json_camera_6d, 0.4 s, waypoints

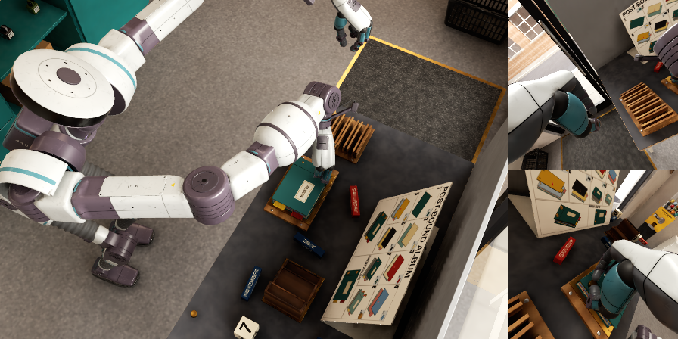R 209 5 1666, 1 49 87, -6 87 -48, 2, tips 23 41 133, 27 73 136, 9 55 79. L 288 -381 1636, 1 49 87, -87 -43 25, 2, tips 21 -41 153, 24 -74 155, 9 -54 92. Base. Camera 2372, -1 -49 -87
{"right": {"position": [0.209, 0.005, 1.666], "rotation": [0.998, 0.043, -0.037, -0.056, 0.873, -0.484], "gripper": 0.002, "thumb": [0.023, 0.041, 0.133], "index": [0.027, 0.073, 0.136], "middle": [0.009, 0.055, 0.079]}, "left": {"position": [0.288, -0.381, 1.636], "rotation": [-0.493, 0.759, -0.425, -0.870, -0.427, 0.248], "gripper": 0.002, "thumb": [0.021, -0.041, 0.153], "index": [0.024, -0.074, 0.155], "middle": [0.009, -0.054, 0.092]}, "base": [0.000, 0.000, 0.000]}

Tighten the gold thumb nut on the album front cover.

{"right": {"position": [0.211, 0.006, 1.666], "rotation": [0.919, -0.349, 0.185, 0.395, 0.799, -0.453], "gripper": 0.006, "thumb": [0.023, 0.038, 0.133], "index": [0.027, 0.076, 0.136], "middle": [0.009, 0.055, 0.079]}, "left": {"position": [0.288, -0.381, 1.636], "rotation": [-0.493, 0.758, -0.426, -0.870, -0.427, 0.248], "gripper": 0.002, "thumb": [0.022, -0.041, 0.153], "index": [0.024, -0.074, 0.155], "middle": [0.009, -0.054, 0.093]}, "base": [0.000, 0.000, 0.000]}
